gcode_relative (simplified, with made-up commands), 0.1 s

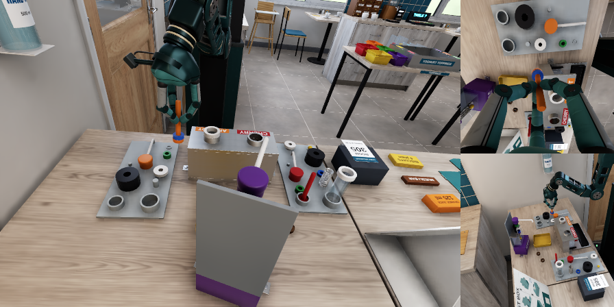R 406 -117 216, 1 0 -100, -78 63 -1, 6, tips 0 -9 151, 13 7 152, -9 5 152. Base. Camera 898 -80 505, -77 15 -62, 12 99 10

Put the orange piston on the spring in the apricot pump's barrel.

G91 G1 X-10.5 Y19.7 Z5.5 A-0.1 B0.0 C2.9 S0.0
